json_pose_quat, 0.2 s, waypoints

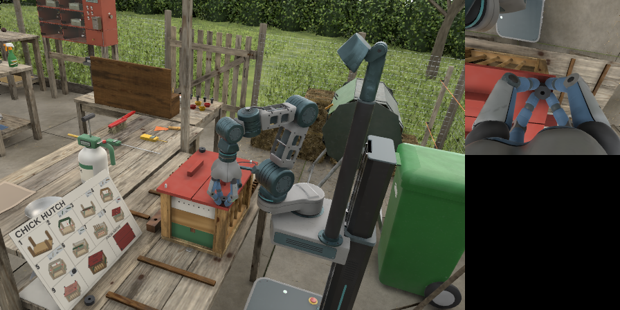R 323 275 259, 0 0 -100, 59 81 0, 23, tips 0 -21 156, 21 0 157, 0 21 157, -21 0 157. Base. Camera 6 1245 950, 26 -85 -45, -94 -33 8
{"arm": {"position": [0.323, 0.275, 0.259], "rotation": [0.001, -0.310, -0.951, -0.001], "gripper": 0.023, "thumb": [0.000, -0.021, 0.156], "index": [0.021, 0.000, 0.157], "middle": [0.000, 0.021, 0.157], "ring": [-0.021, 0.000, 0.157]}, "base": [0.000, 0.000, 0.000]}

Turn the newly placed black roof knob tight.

{"arm": {"position": [0.324, 0.275, 0.259], "rotation": [0.001, -0.685, -0.729, 0.000], "gripper": 0.009, "thumb": [0.000, 0.002, 0.143], "index": [-0.016, 0.000, 0.132], "middle": [0.000, -0.014, 0.132], "ring": [0.016, 0.000, 0.132]}}
